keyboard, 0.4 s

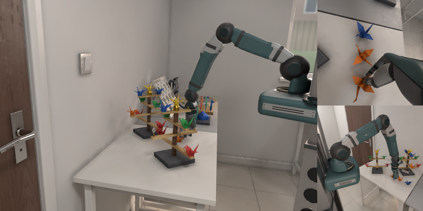R 150 477 1279, -48 80 -36, 64 60 48, 0, tips 15 37 125, 16 56 126, 6 44 74. Base. Camera 506, 1 23 97, 100 -3 0

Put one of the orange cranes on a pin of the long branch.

> r13 s1 thumb 1 0 -1 index 1 -1 -1 middle 0 0 -3
